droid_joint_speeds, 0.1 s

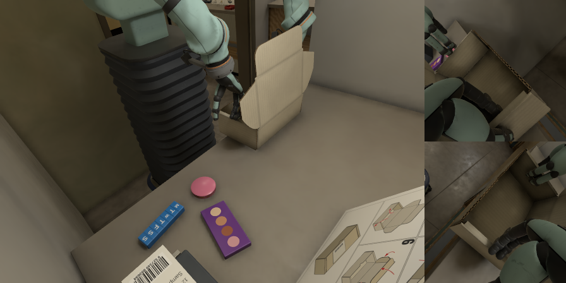R joints 107 20 -141 79 -38 23 122, 496 -89 932, 11 -43 -90, 12 90 -42, 44, tips 13 8 105, 17 63 105, 4 66 104. L joints 69 45 -90 77 123 -49 -41, 480 139 893, -2 14 -99, -10 98 14, 7, tips 13 -26 105, 18 -45 106, 3 -46 106. Torso joints 356. Base. Camera 899 -429 1286, -63 44 -63, 65 75 -12

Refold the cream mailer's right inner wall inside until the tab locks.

[0.09, 0.04, 0.01, 0.06, 0.01, 0.06, -0.02, 0.12, 0.000, 0.000, 0.000, 0.006, 0.018, -0.001, 0.001, 0.013, 0.000, 0.00, 0.01, 0.00, 0.01, 0.00, 0.01, 0.00, 1.00, -0.001, 0.014, 0.002, 0.000, 0.000, 0.000, -0.004, -0.010, -0.004, 0.000, 0.000, 0.000, 0.00]
